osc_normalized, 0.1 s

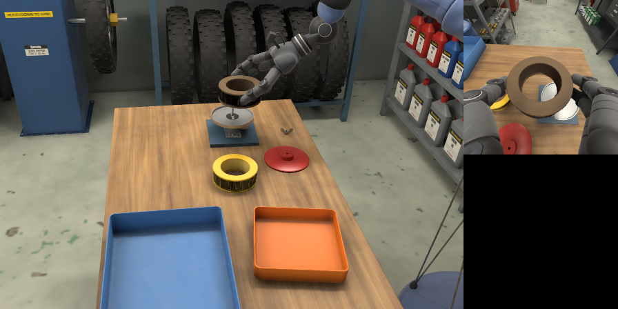R 770 -377 201, 78 -10 -61, -13 -99 0, 115, tips 0 -71 177, 15 67 178, -15 66 178. Camera 1123 793 805, -22 -80 -56, -97 25 3

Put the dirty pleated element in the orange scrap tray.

[-0.001, 0.148, -0.005, -0.002, 0.001, 0.055, -0.31, 0.000, 0.000, 0.000, 0.000, 0.000, 0.000, 0.000, 0.000, 0.000]
